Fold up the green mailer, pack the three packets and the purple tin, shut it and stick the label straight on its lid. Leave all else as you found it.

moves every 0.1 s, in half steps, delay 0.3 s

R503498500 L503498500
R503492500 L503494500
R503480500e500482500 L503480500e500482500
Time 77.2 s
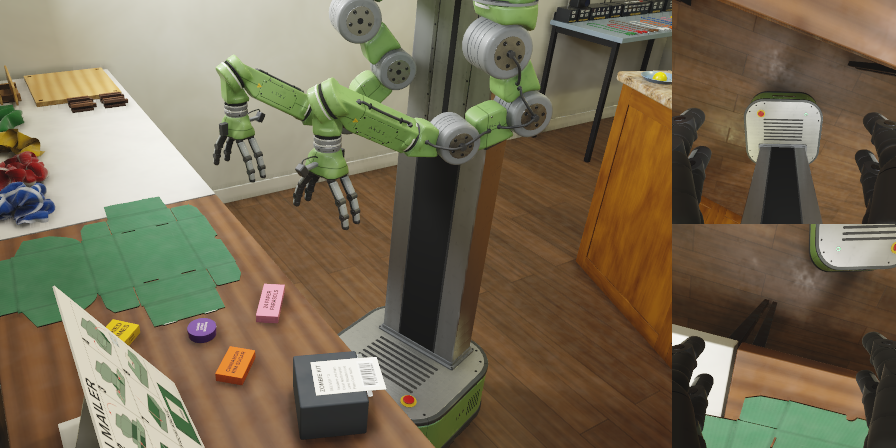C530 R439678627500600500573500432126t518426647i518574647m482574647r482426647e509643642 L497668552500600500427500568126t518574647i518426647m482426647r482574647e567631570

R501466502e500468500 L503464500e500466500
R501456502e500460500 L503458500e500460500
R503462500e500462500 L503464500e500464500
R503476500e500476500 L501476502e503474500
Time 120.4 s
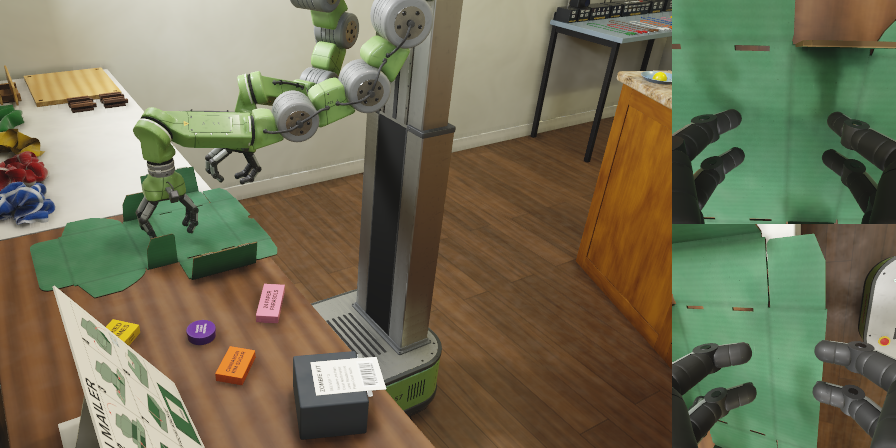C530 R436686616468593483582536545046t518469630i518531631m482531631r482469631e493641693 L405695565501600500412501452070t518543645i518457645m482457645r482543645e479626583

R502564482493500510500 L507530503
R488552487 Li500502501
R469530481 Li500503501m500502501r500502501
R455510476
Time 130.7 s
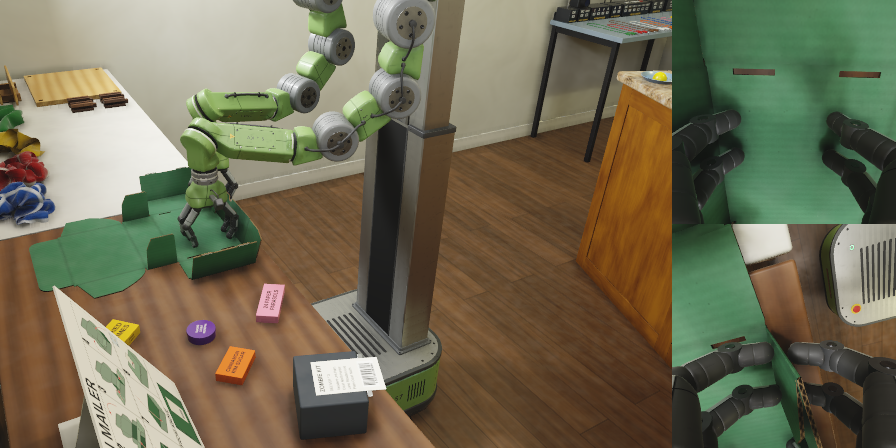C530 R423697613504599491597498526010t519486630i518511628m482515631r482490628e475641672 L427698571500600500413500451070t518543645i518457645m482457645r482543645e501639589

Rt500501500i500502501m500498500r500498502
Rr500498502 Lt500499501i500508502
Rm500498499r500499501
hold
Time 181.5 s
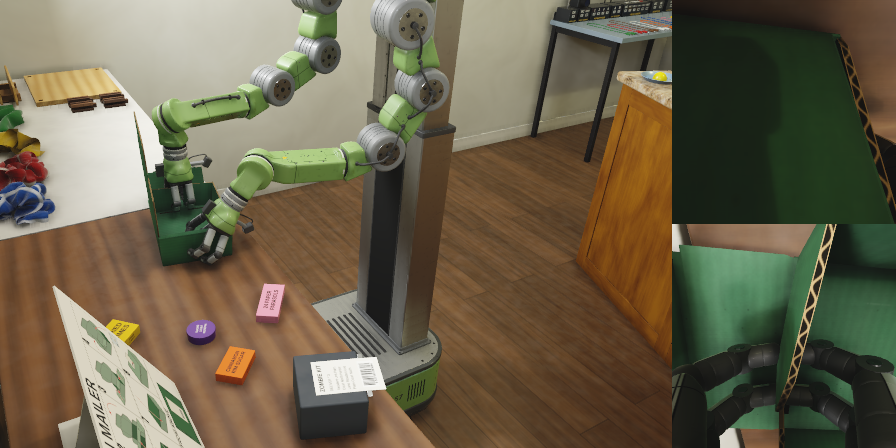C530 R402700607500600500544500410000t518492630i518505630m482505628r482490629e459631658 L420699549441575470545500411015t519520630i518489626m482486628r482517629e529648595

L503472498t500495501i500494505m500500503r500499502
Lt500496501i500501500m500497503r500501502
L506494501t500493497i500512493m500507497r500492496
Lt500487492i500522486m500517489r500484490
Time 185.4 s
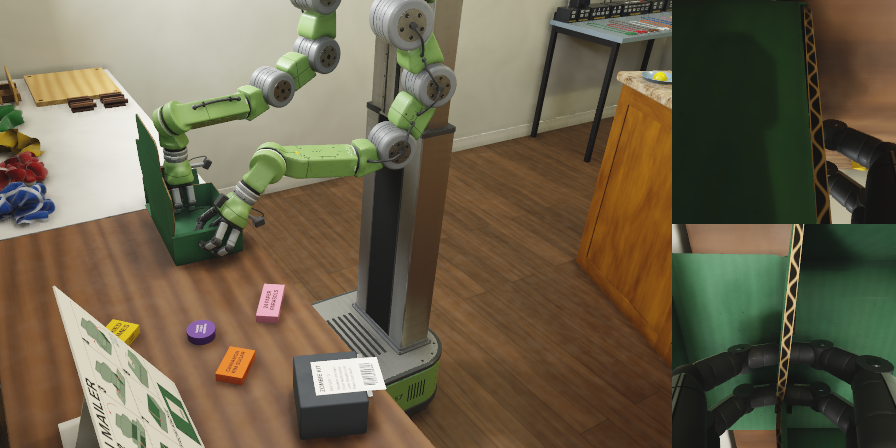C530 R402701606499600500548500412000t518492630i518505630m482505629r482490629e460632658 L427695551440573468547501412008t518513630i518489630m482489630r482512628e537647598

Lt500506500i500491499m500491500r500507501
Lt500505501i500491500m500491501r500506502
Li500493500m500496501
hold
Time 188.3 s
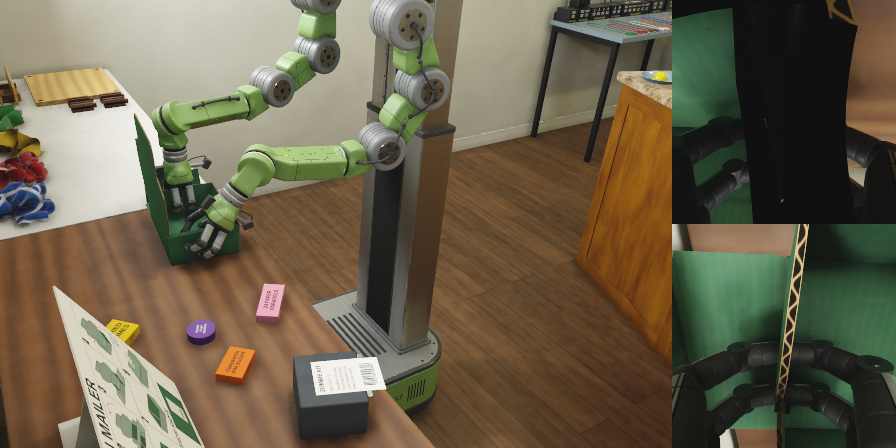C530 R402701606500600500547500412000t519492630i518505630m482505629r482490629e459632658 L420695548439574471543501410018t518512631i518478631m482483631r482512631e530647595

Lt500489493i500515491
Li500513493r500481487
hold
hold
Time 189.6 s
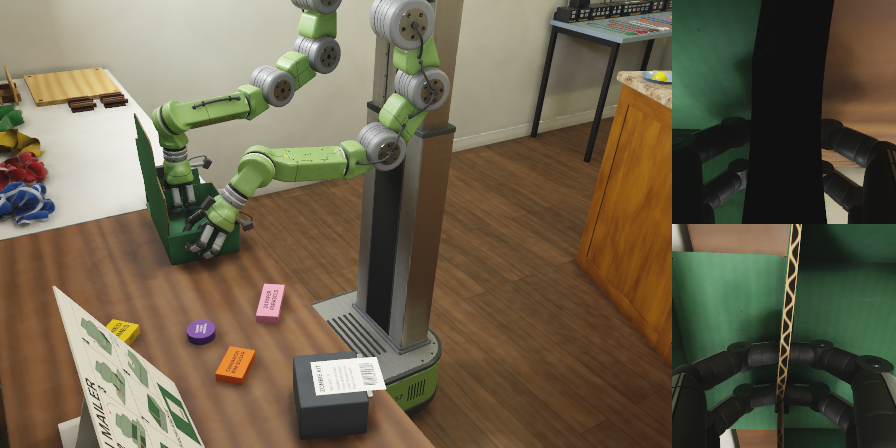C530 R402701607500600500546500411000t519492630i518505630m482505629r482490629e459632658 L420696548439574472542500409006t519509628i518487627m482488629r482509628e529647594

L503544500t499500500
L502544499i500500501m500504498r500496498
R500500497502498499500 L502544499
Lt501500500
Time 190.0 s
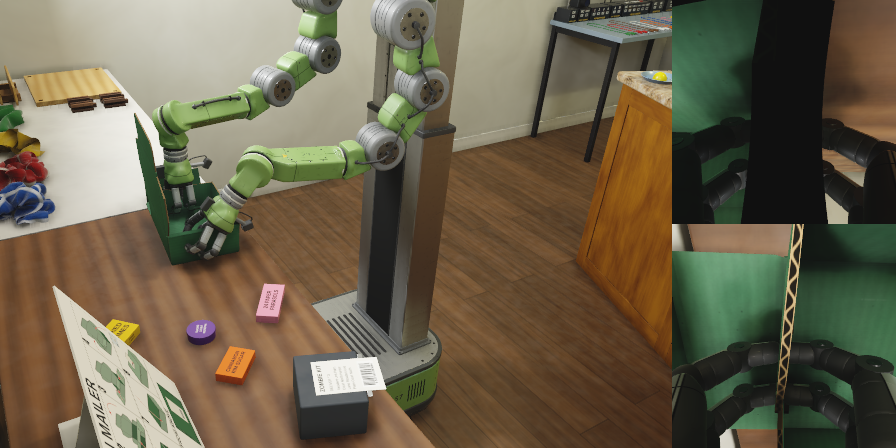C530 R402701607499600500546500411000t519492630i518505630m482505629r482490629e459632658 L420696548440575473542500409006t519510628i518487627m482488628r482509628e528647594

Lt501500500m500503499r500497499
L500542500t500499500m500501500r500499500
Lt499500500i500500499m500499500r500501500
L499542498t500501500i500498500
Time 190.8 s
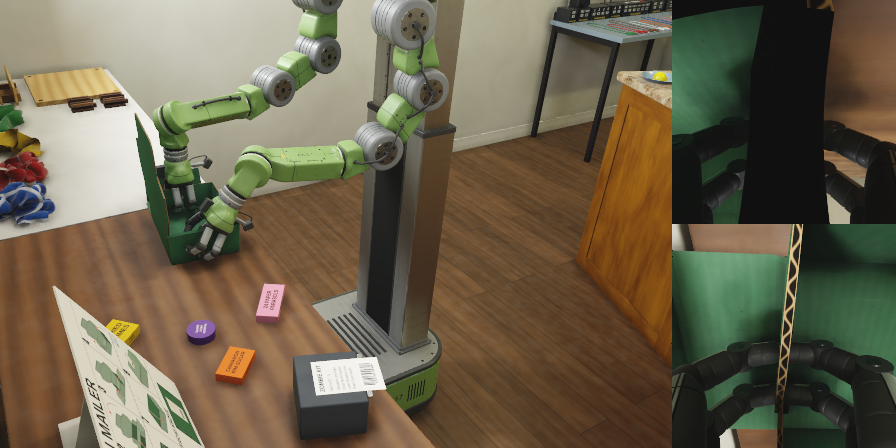C530 R402701607499600500546500411000t519492630i518505630m482505629r482490629e459632658 L420697549441577474541501409010t518511628i518486628m482487628r482511629e527647594

Lt500503501i500500501m500499501r500505501
Lt500503501i500500501m500499501
Li500499502m500499502r500503502
Lt500502501m500498501r500502501
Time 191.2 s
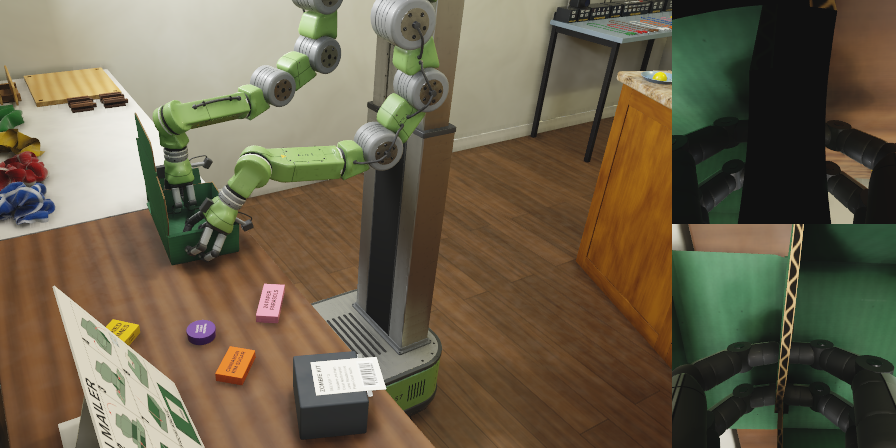C530 R402701607499600500546500411000t518492630i518505630m482505629r482490629e459632658 L420697549441577475541502409017t518515628i518483628m482483628r482515629e527647594

L502544496i500499501
hold
L502546496
hold
hold
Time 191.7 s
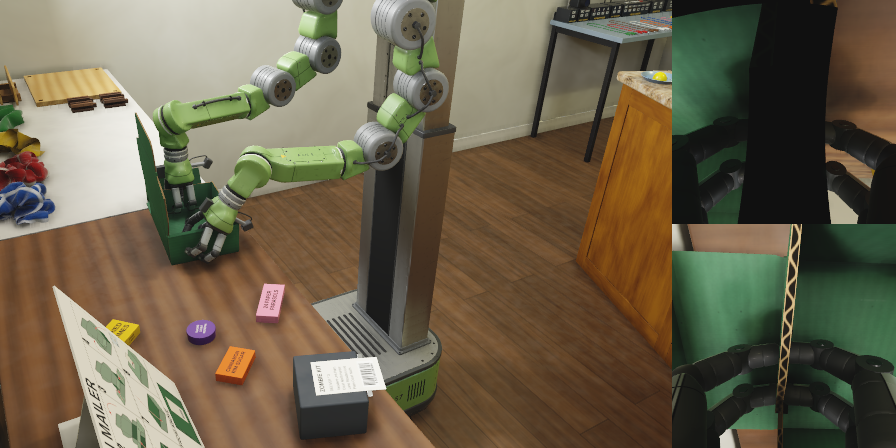C530 R402701607499600500546500411000t518492630i518505630m482505629r482490629e459632658 L420697549441577475541502409021t518519630i518482630m482481630r482518630e527647594

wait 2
L504524499491496509500t500504500i500495500m500496500r500505500
L501502502492498506500t500503500i500497500m500498500r500503500
L496480498497496500500t500504500i500495500m500496500r500505500
L496464498503496490500
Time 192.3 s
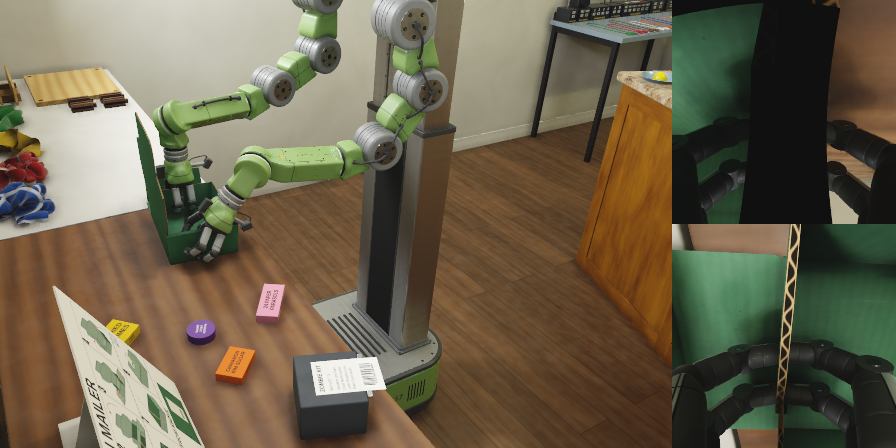C530 R402701607499600500546500411000t518492630i518505630m482505629r482490629e459632658 L419697549441577475541502409021t518519630i518482630m482481630r482519630e527647594

L500470500501498492500r500502500
hold
Li500501500
hold
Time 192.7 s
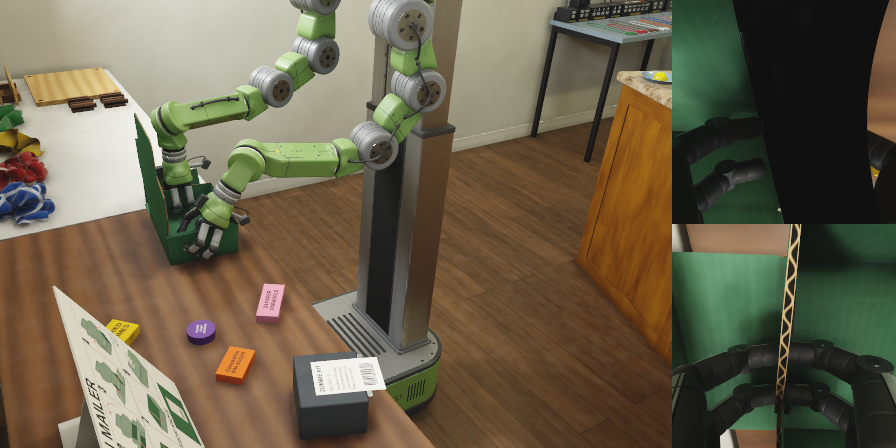C530 R401701606500600500547500411000t518492630i518505630m482505629r482490629e459632658 L418693548447581476542500409032t518523630i518475630m482477630r482524630e524645592

hold
hold
L503498500i500502500
L504498502
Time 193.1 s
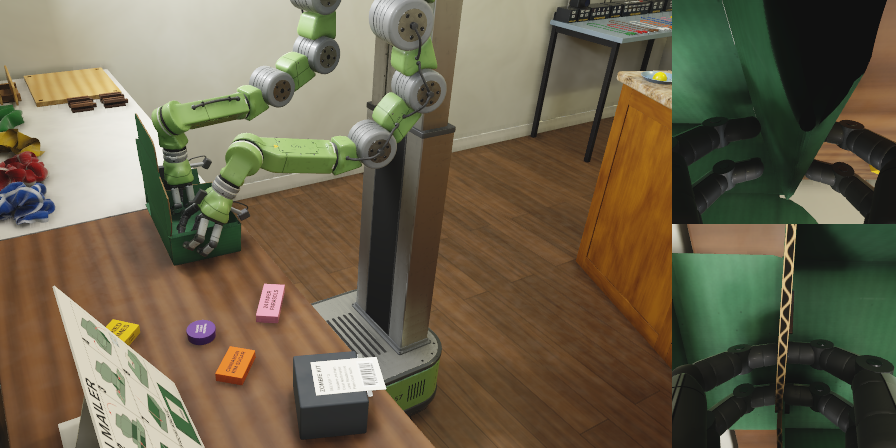C530 R402701606500600500547500412000t518492630i518505630m482505629r482490629e459632658 L419692549447581475542500409033t518524630i518475631m482476630r482524630e524645593

hold
hold
Li500502499
hold
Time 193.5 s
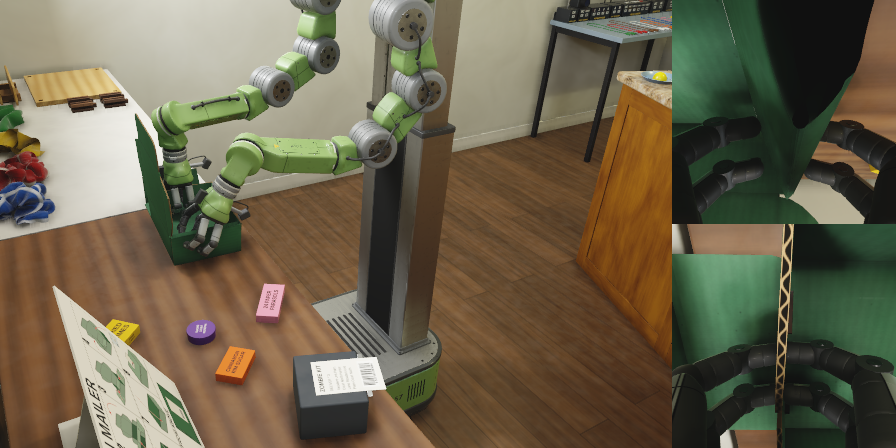C530 R402701606500600500547500412000t518492630i518505630m482505629r482491629e459632658 L419692549447581475542500409032t518524630i518475631m482476630r482524630e525645593

L507502503500500503500i500503499
L515508504495498511500
L521512505493496515500
L519512506493496515500
L512508503495498511500
L507504503496500505500i500501500
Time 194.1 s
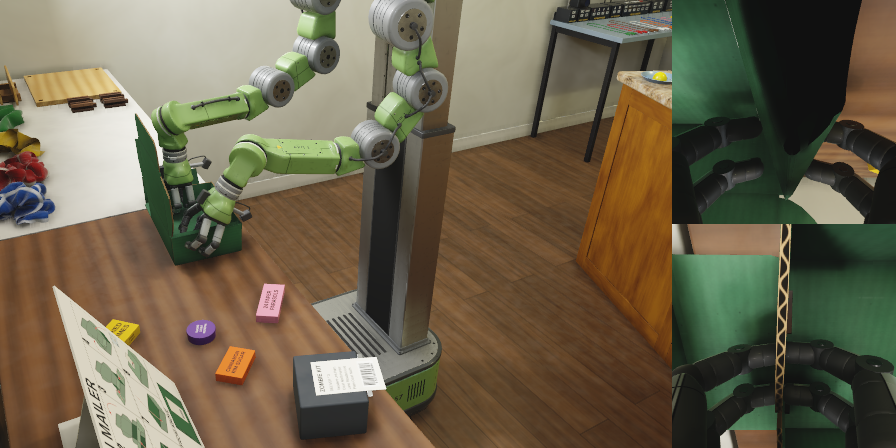C530 R402701606500600500547500412000t518492630i518505630m482505629r482491629e459632658 L421693549443578473543500410031t518524630i518476630m482476630r482524630e530646595

hold
hold
Lt500495500m500505500r500495500
Li500500501
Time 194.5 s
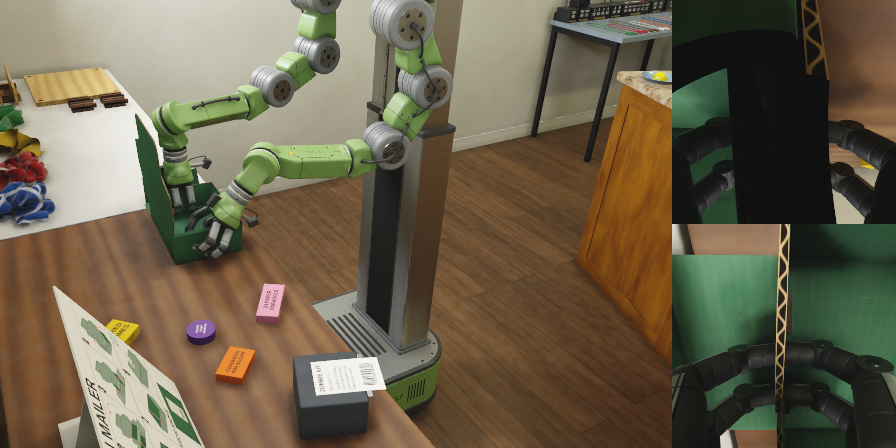C530 R402701606500600500547500412000t518492630i518505630m482505629r482491629e459632658 L423695550439573470544500410031t518524630i518477630m482476630r482524630e533647596

Li500499500m500505500r500495500
Lt500498500i500500499m500505500r500495500
Lt500498500i500500499m500505500r500495500
Lt500498500m500505500r500495500
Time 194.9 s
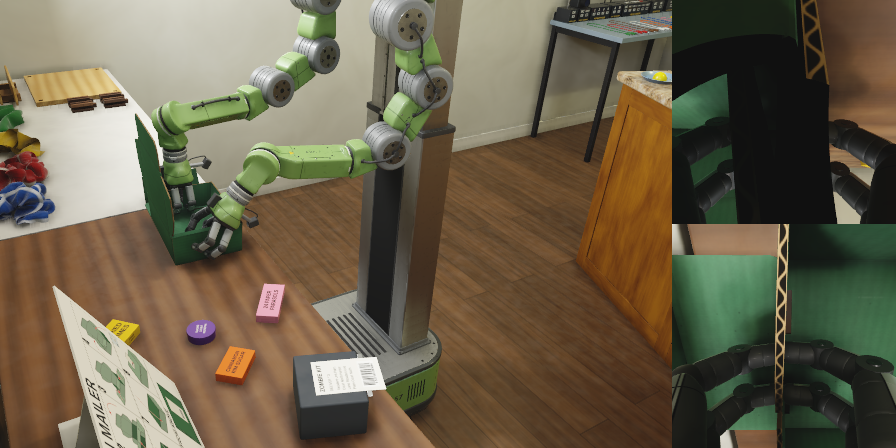C530 R402701606500600500547500412000t518492630i518505630m482505629r482491629e459632658 L423695550439573470544500410027t518519630i518476631m482480630r482520630e533647596

Lt500497500m500499500r500495500
L502500499t500497500r500495500
Lt500497500r500495500
Lt500497500r500500501
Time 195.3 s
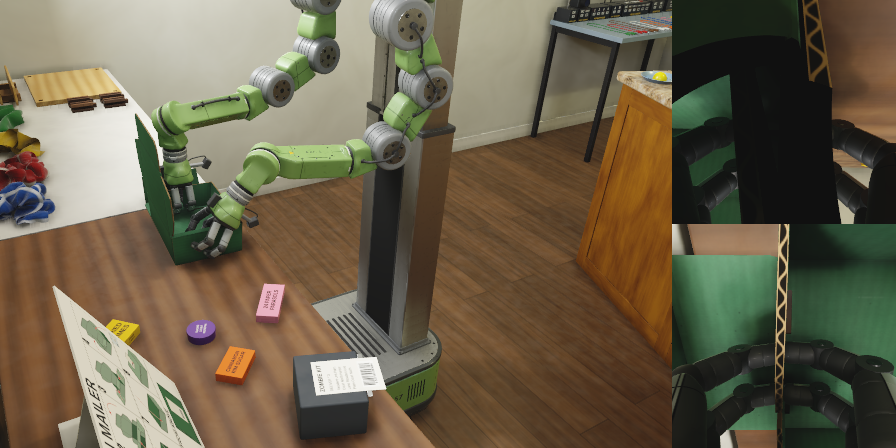C530 R402701606500600500547500412000t518492630i518505630m482505629r482491629e459632658 L423695550439573470544500410024t518517630i518476630m482484631r482514630e533647596

Lt500497500r500501500
Lt500497500i500500501
Lt500497500
hold
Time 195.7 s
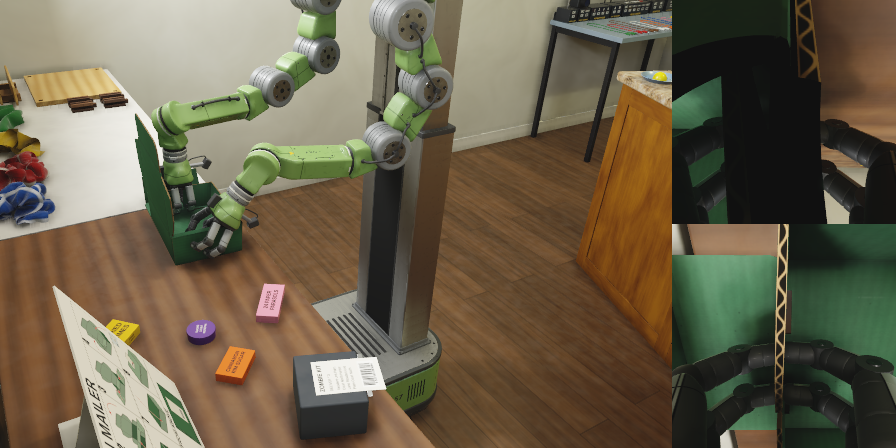C530 R402701606500600500547500412000t518492630i518505630m482505629r482491629e459632658 L423695549439573470544500410021t518513630i518476630m482482631r482512631e533647596

Lt500500499i500505498m500504498r500495498
Lt500495495i500515493m500514493r500487492
Lt500489491i500522488m500521487r500480486
Lt500488492i500520489m500521487r500480486
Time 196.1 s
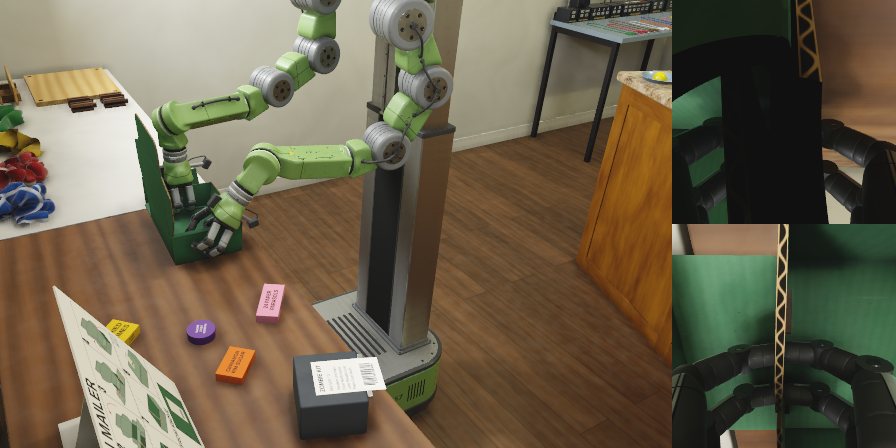C530 R402701606500600500547500412000t518492630i518505630m482505629r482491629e459632658 L423695549439573470544500410019t518511630i518476631m482482630r482512631e533647596

R501500502 Lt501491495i500512494m500518489r500482489
hold
Lm500519488
Li500513493
hold
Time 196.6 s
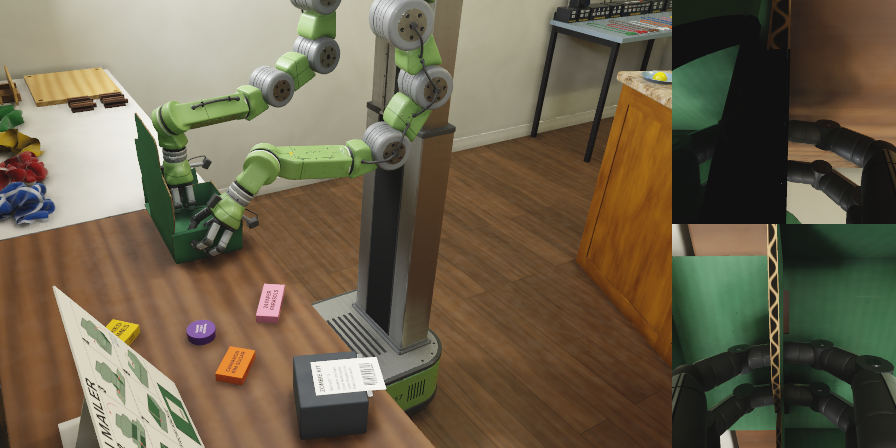C530 R402701607500600500547500412000t517492630i518505630m482505629r482490629e459632658 L423695549439573470544500410005t519507628i518486627m482486629r482507628e533647596

hold
L501502502t499495496i500509495m500515491r500486491
L501506502t499497498i500506497m500512493r500489494
L501512502t500498499i500504498m500510495r500491495
L502518503t500499500i500502499m500508496r500493496
L502524503t500500501i500501499m500507496r500494497
L504530502i501500500m500506497
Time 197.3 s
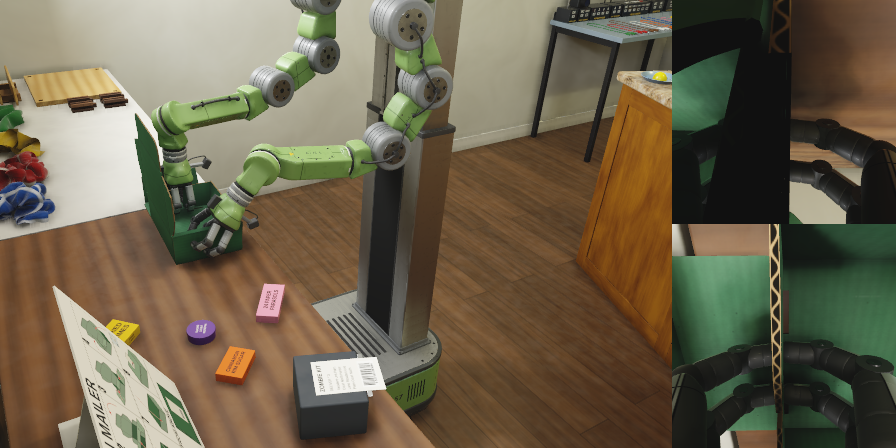C530 R402701607500600500547500412000t517492630i518505630m482505629r482490629e459632658 L423695549439573470544500410005t518507628i518486627m482487629r482507628e533647596

L504534502t500500499r500494497
L504536502i500500501m500505498
Rt501513490i499480484m499479483r499523482 L504538502i500499501r500495498
L504538502m500504499
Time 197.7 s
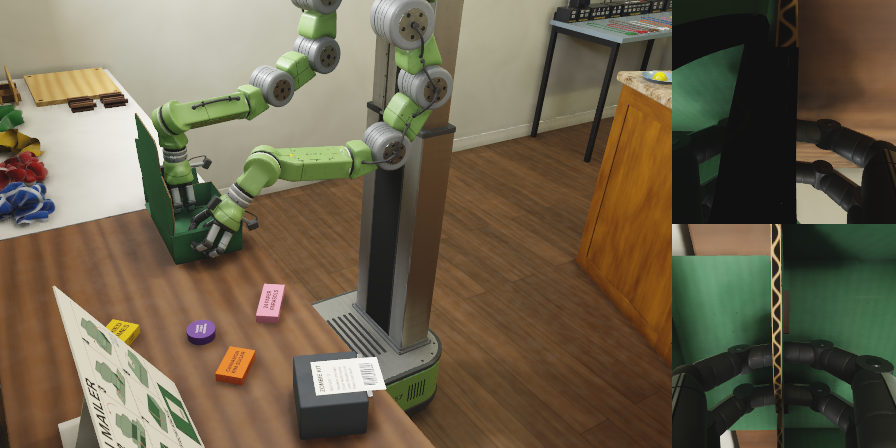C530 R402701607500600500547500412000t517492630i518505630m482505629r482490629e459632657 L423696549438573470544501410006t518508628i518485626m482487628r482508628e533647596

L504540502
L504540499497498502500
hold
L503540500
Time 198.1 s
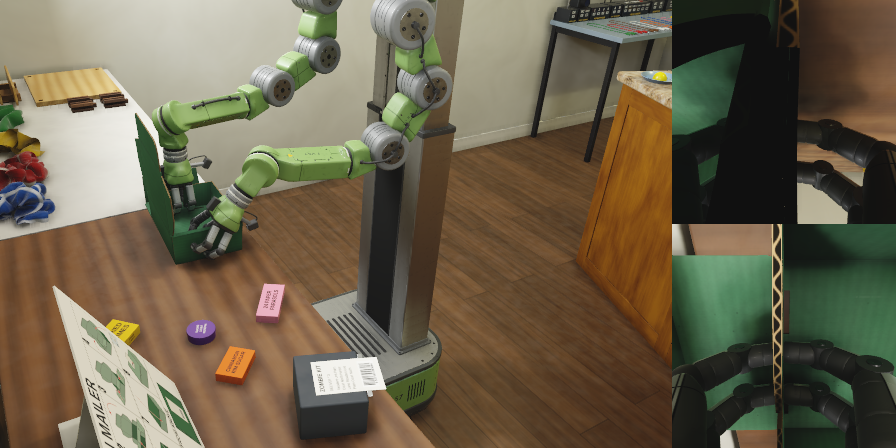C530 R402701607500600500547500412000t518492630i518505630m482505629r482490629e459632657 L423697550440575471544501410008t518508628i518485627m482487628r482508628e532647595

hold
hold
Lr500495498
L503532500t500496498i500505497m500509495r500490494
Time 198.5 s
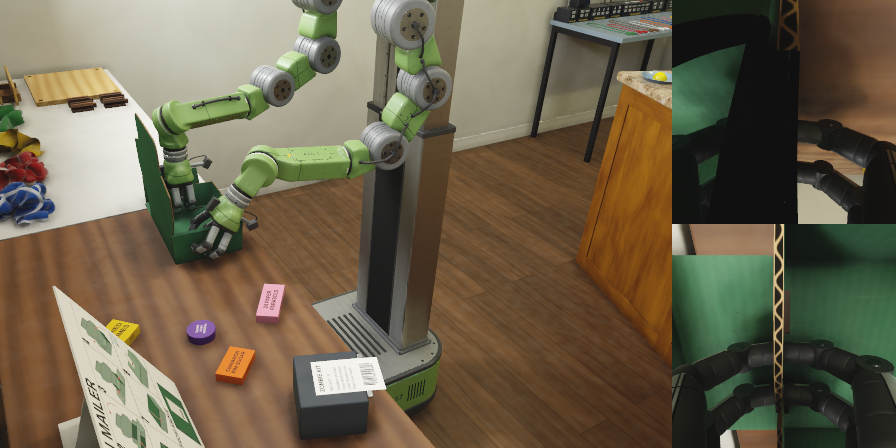C530 R402701607500600500547500412000t519492630i518505630m482505629r482490629e459632657 L423697550441575472544501410008t518508628i518485627m482487628r482508628e531647595

L503522500t500491495i500513493m500517491r500483489
L503512500t500490494i500514492m500518489r500481487
Rt500512491i499480485m499479483r499523482 L503506500
L503504500
hold
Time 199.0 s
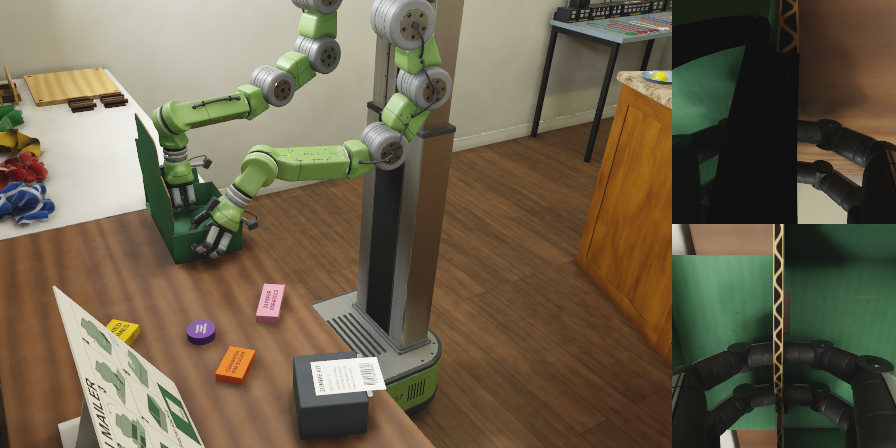C530 R402701607500600500547500412000t519492630i518505630m482505629r482490629e459632658 L423697550441576472544501410005t518508628i518486627m482487628r482508628e532647595

L501504502m500519488
hold
hold
hold
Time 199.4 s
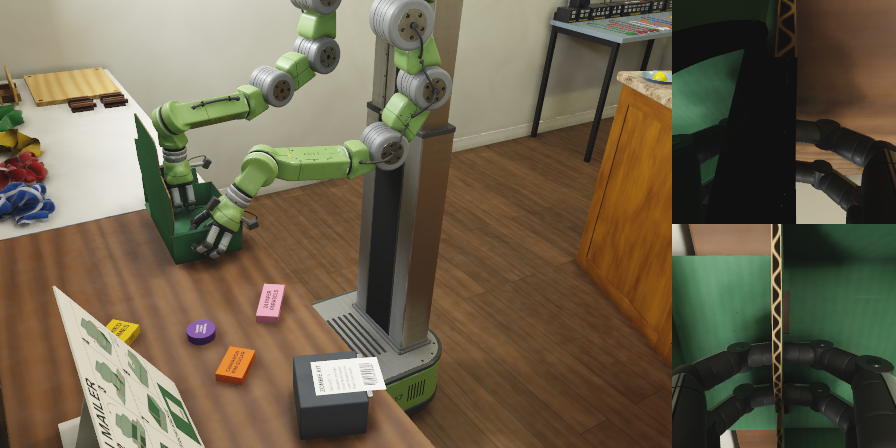C530 R402701607500600500547500412000t519492630i518505630m482505629r482490629e459632658 L423697550441575471544500410005t518507628i518486627m482487628r482508629e532647596

L501512502
L501520502
L501526502
L503530500
L503536500
L503538500
L503542500
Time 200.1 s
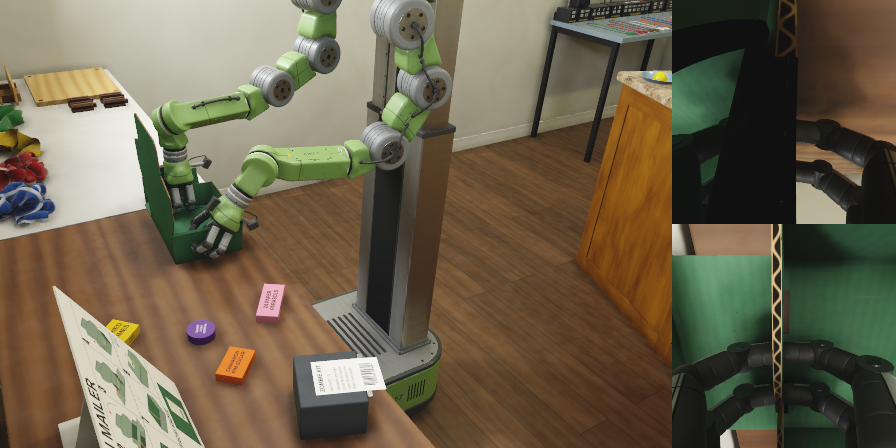C530 R402701607500600500547500412000t519492630i518505630m482505629r482490629e459632658 L423697550441575471544501410005t518507628i518486627m482487628r482508629e532647595

L503544500
hold
hold
hold
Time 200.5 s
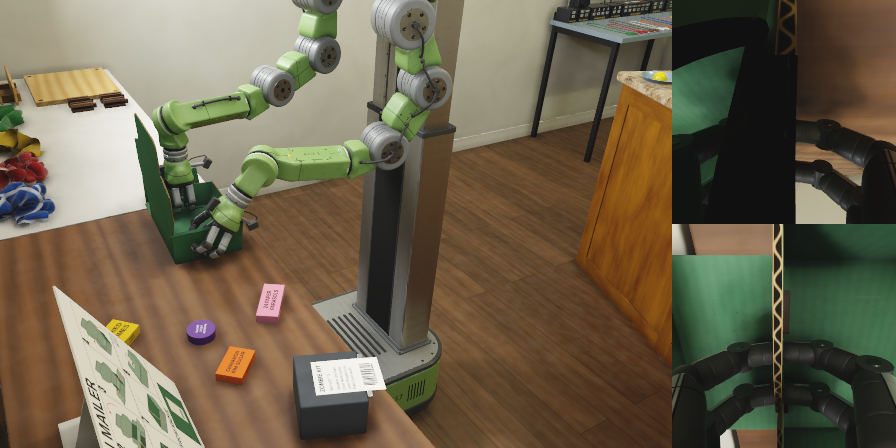C530 R402701607500600500547500412000t519492630i518505630m482505629r482490629e459632657 L423697550440575472544501410005t518507628i518486627m482487628r482508629e531647595

Lt500495497i500507497m500510495r500490494
Lt500499500i500501500m500501500r500499500
Lt500501500i500499500m500499500r500501500
Lt500502500i500498500m500498500
Lt500503500i500498500m500498500r500502500
Lt500503500i500497500m500497500r500503500
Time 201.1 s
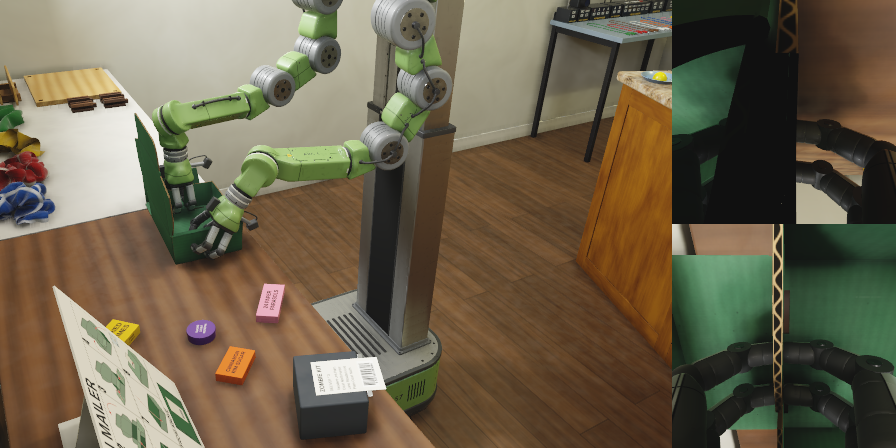C530 R402701607500600500547500412000t519492630i518505630m482505629r482490629e459632658 L423697550441576472543501410006t518508628i518486627m482486628r482508629e531647595

Lt500507501i500493502m500495501r500509501
L503542498t500507502i500494503m500496502
Li500497503m500498502r500506501
Lt500503502i500500502m500500501r500503501
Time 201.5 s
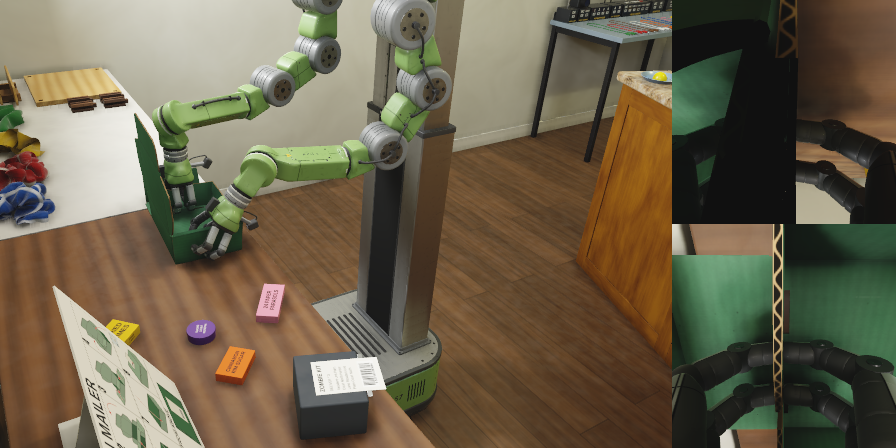C530 R402701607500600500547500412000t519492630i518505630m482505629r482490629e459632658 L423697550441577473543501410015t518513628i518482627m482483629r482513629e531647595

Li500502501
Li500503500
Li500502500
hold
hold
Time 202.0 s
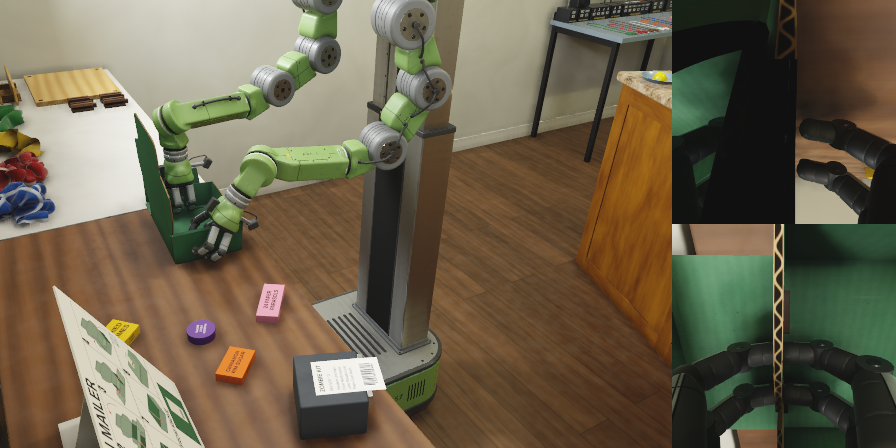C530 R402701607500600500547500412000t519492630i518505630m482505629r482490629e459632658 L423698550442577473543501410024t518519631i518479630m482481630r482519630e531647595

L501520502t500504499i500496500m500496500r500504500
L500500503493496507500t500503499i500497500m500497500r500503500
Rt500512492i499481486m500479482 L496480501499496498500t500504500i500496500m500496500r500504500
L496462501503496488500
L498468501503498490500
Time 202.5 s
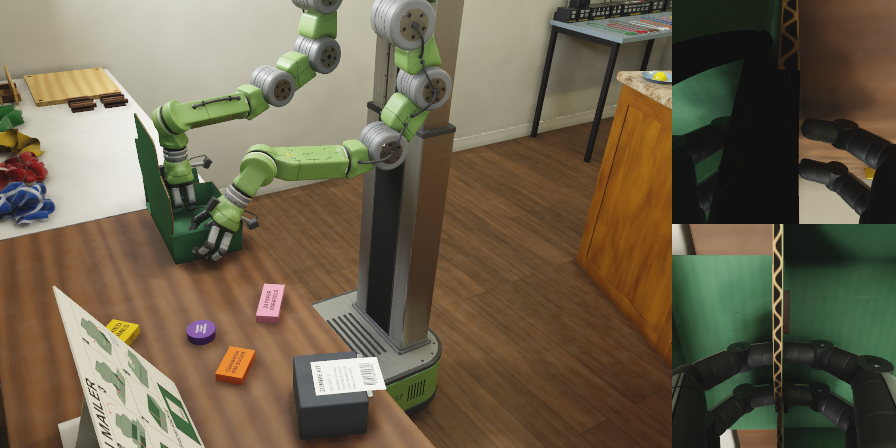C530 R402701607500600500547500412000t519492630i518505630m482505629r482490629e459632658 L423697550442577473543501410026t518521630i518479630m482479630r482521630e531647595

hold
L503496500
L503498500
hold
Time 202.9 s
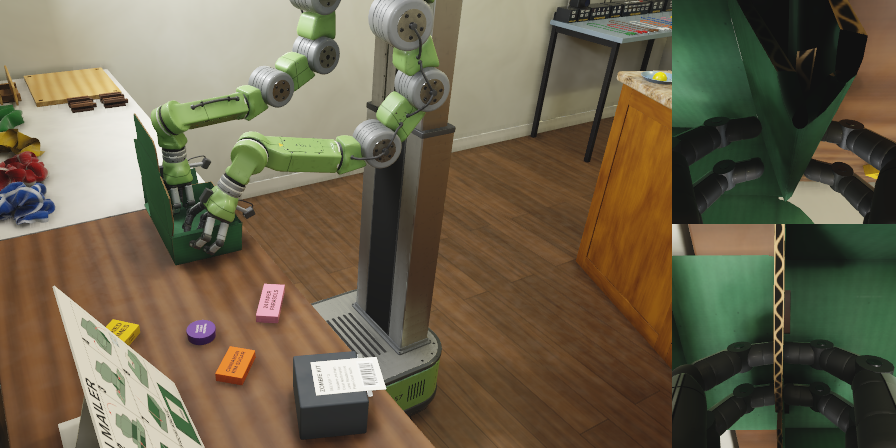C530 R401701606500600500547500412000t519492630i518505630m482505629r482490629e459632658 L422692550448581475544500410032t518524631i518475631m482476630r482524630e527645594

hold
R501504502496500508500 L504508499495498506500
R501506502492500513500 L506518498492498513500
R501506502492500513500 L509520499493498515500
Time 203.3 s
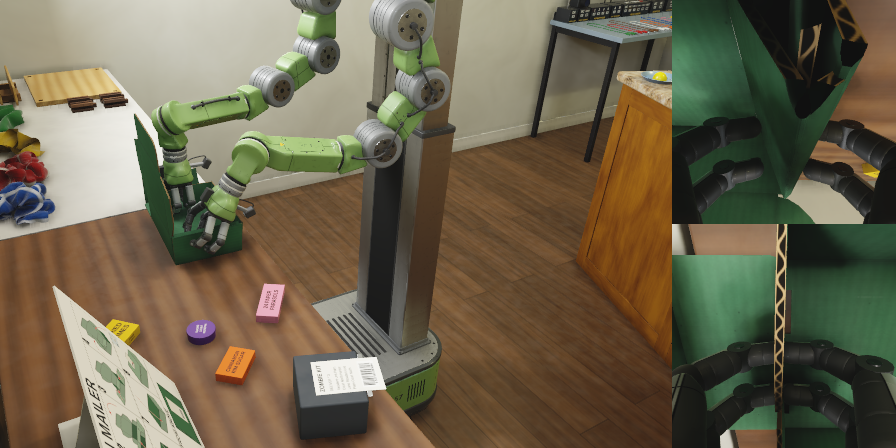C530 R402701607500600500547500412000t519492630i518505630m482505629r482490629e459632658 L422692550447581474544500410032t518524631i518475631m482476630r482524630e528645594

R501508502494500512500 L508516497494498512500
R501508502496500508500 L504510499496500508500i500501500
R503506500 L500504500
hold
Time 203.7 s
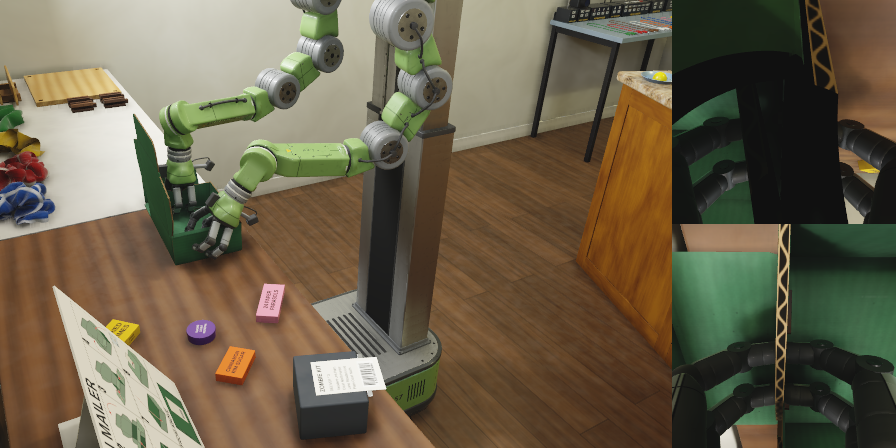C530 R401701606491599495547500412000t519492630i518505630m482505629r482490629e464635661 L424695550441575470546500411032t518524631i518475631m482476630r482524630e533647596

Lt500497500m500502500r500497500
Lt500495500m500505500r500495500
Li500500499r500495500
Lt500497500i500500499m500505500r500495500
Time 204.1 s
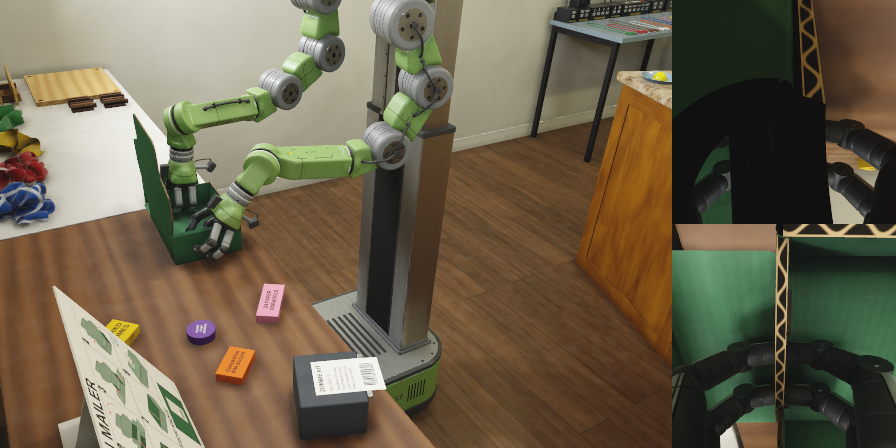C530 R401701606490599494547500412000t519492630i518505630m482505629r482490629e464635662 L423695550440574469546500411032t518523631i518476631m482477630r482523630e533647596

Lt500498500i500500501m500505500r500495500
Lt500498500i500500501m500499500r500495500
Lt500497500m500499500r500495500
Lt500497500r500495500
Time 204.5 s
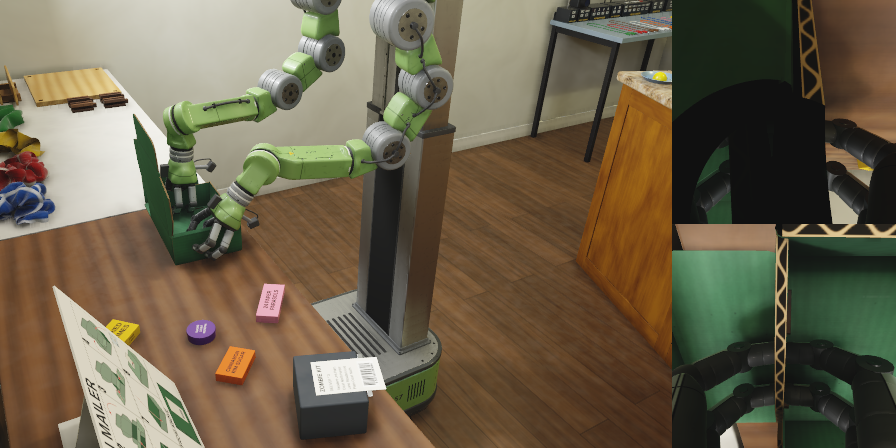C530 R401701606490599494547500412000t519492630i518505630m482505629r482490629e464635662 L423695550440574469546500411027t518518631i518475630m482482631r482517631e533647596

Lt500497500r500495500
Lt500497500r500495500
Lt500497500r500495500
Lt500497500r500500499
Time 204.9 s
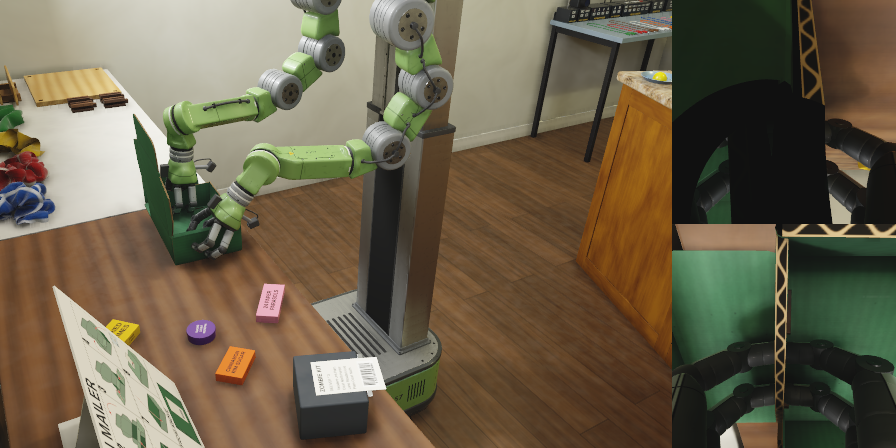C530 R401701606490599494547500412000t519492630i518505630m482505629r482490629e464635662 L423695550440574469546500411024t518515631i518475631m482480631r482512631e533647596

Lt500497500r500501500
hold
Lt500497500
hold
Lt500500498i500506498m500505498r500495497
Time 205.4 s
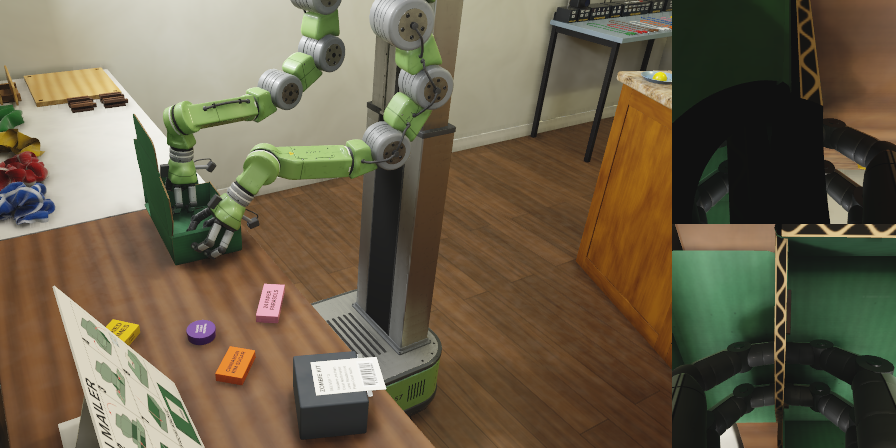C530 R401701606490599494547500412000t519492630i518505630m482505629r482490629e464635662 L423695549440574469546500411020t518511631i518475631m482480631r482510631e533647596

Lt500494494i500515493m500514493r500486491
Lt500489490i500523487m500522487r500479485
Lt500488492i500520489m500520488r500479485
Lt500491494i500513493m500518490r500481487
hold
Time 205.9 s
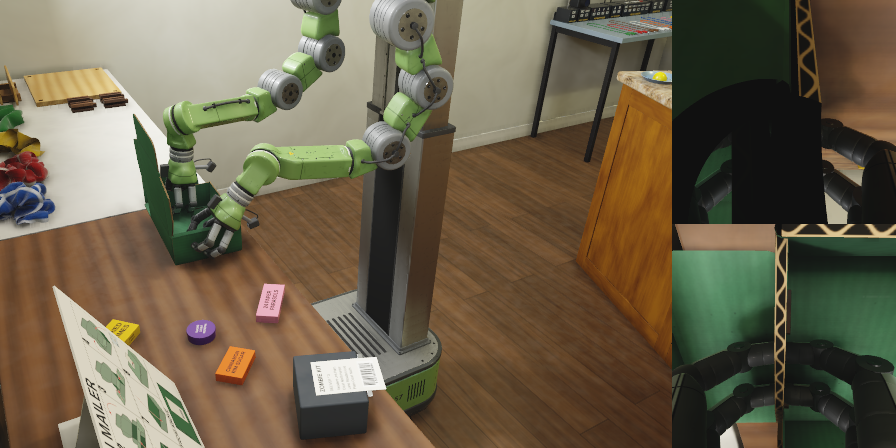C530 R401701606490599495547500412000t519492630i518505630m482505629r482490629e464635662 L424696549440574469546500411007t518507628i518484627m482486628r482507629e533647596

L501502502
L501506502m500518489r500481486
L500512503i500514492
L500520503
L501528502
R501506502 L501534502
